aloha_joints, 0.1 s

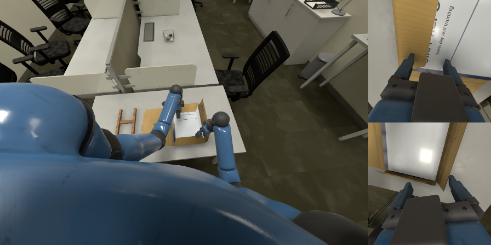R joints -29 5 114 9 -109 -15, 414 6 111, 7 22 -97, 74 -67 -9, 94. L joints 3 19 81 1 -102 -66, 543 234 31, -3 -1 -100, -90 -44 3, 76. Torso joints 652. Base. Camera 88 21 808, 44 16 -88, 34 -94 0
[0.047, 0.329, 1.418, 0.013, -1.777, -1.154, 0.81, -0.500, 0.084, 1.988, 0.165, -1.900, -0.259, 1.00, 0.652, 0.000, 0.000, 0.000]

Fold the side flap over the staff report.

[0.050, 0.340, 1.385, 0.021, -1.775, -1.156, 0.81, -0.584, 0.022, 2.011, 0.093, -1.835, -0.304, 1.00, 0.651, 0.000, 0.000, 0.000]
